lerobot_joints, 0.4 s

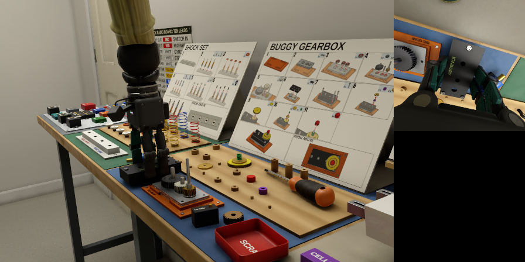R joints 122 -10 21 91 -24 -33 60, 755 62 26, 0 0 -100, 34 94 0, 57. Torso joints 710. Camera 213 -556 291, 73 64 -24, 65 -76 -6
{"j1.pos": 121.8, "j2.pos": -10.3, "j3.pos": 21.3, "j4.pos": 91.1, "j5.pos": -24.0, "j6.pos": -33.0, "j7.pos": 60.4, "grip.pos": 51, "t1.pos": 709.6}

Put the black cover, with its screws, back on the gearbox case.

{"j1.pos": 127.6, "j2.pos": -11.0, "j3.pos": 20.8, "j4.pos": 92.8, "j5.pos": -17.0, "j6.pos": -35.4, "j7.pos": 73.1, "grip.pos": 44, "t1.pos": 709.1}
